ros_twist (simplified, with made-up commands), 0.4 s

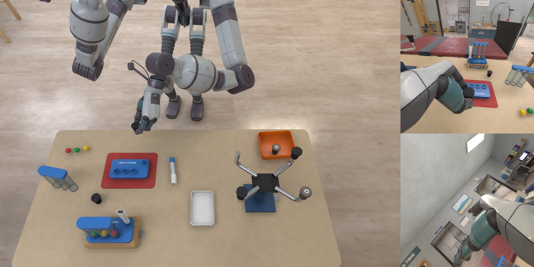R 738 -129 596, 75 64 17, 59 -76 27, 119, tips 21 -14 152, 30 130 154, 6 130 155. L 860 -1 143, 24 -48 -84, -90 -44 0, 8, tips 21 -37 153, 24 -76 155, 9 -56 79. Base. Camera 1459 322 1019, -56 -8 -82, -13 99 -1

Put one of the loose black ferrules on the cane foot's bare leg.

right_twist: {linear: {x: 0.000, y: 0.000, z: 0.000}, angular: {x: 0.00, y: 0.00, z: 0.00}}
right_gripper: {position: 0.119}
right_thumb: {thumb_x: 0.000, thumb_y: 0.000, thumb_z: 0.000}
right_index: {index_x: 0.000, index_y: 0.000, index_z: 0.000}
right_middle: {middle_x: 0.000, middle_y: 0.000, middle_z: 0.000}
left_twist: {linear: {x: 0.073, y: 0.252, z: 0.120}, angular: {x: 0.00, y: 0.01, z: 0.44}}
left_gripper: {position: 0.000}
left_thumb: {thumb_x: 0.000, thumb_y: 0.000, thumb_z: 0.000}
left_index: {index_x: 0.000, index_y: 0.000, index_z: 0.000}
left_middle: {middle_x: 0.000, middle_y: 0.000, middle_z: 0.000}
cmd_vel: {linear: {x: 0.000, y: 0.000}, angular: {z: 0.000}}
